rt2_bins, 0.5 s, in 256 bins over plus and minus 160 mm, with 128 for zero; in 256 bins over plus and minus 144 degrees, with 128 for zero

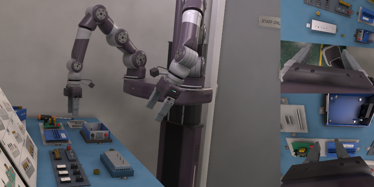R 405 -239 111, 0 1 -100, 21 98 1, 47. L 420 300 216, 21 -38 -90, -47 -85 25, 94. Base. Camera 1264 1046 431, -71 -69 -14, -70 71 7

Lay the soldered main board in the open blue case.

0 140 75 122 128 128 168 127 128 128 128 128 128 128 0 128 128 128
